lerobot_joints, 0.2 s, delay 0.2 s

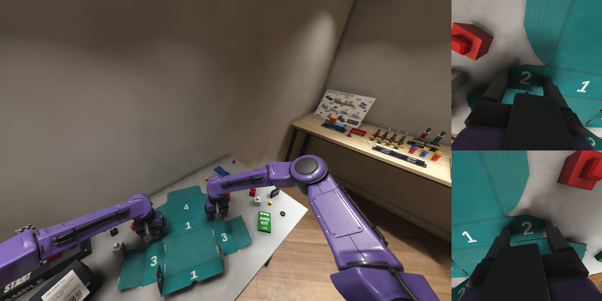R joints 98 23 54 85 -58 -67 73, 530 -105 14, -1 4 -100, 1 -100 -4, 74. L joints 90 36 66 89 -67 -76 74, 528 164 14, 0 -3 -100, 1 -100 3, 74. Torso joints 806. Base. Camera 133 -27 688, 77 -24 -58, -30 -95 0
{"right_j1.pos": 97.7, "right_j2.pos": 22.7, "right_j3.pos": 54.4, "right_j4.pos": 84.5, "right_j5.pos": -58.2, "right_j6.pos": -67.1, "right_j7.pos": 73.2, "right_grip.pos": 79, "left_j1.pos": 90.1, "left_j2.pos": 36.4, "left_j3.pos": 65.6, "left_j4.pos": 89.1, "left_j5.pos": -67.0, "left_j6.pos": -75.6, "left_j7.pos": 73.8, "left_grip.pos": 79, "t1.pos": 805.5, "forward.pos": 0.0, "left.pos": 0.0, "turn_left.pos": 0.0}

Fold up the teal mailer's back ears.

{"right_j1.pos": 97.3, "right_j2.pos": 20.9, "right_j3.pos": 54.2, "right_j4.pos": 83.2, "right_j5.pos": -57.9, "right_j6.pos": -67.1, "right_j7.pos": 73.8, "right_grip.pos": 79, "left_j1.pos": 89.8, "left_j2.pos": 34.9, "left_j3.pos": 65.5, "left_j4.pos": 88.1, "left_j5.pos": -66.9, "left_j6.pos": -75.3, "left_j7.pos": 74.0, "left_grip.pos": 79, "t1.pos": 804.9, "forward.pos": 0.0, "left.pos": 0.0, "turn_left.pos": 0.0}
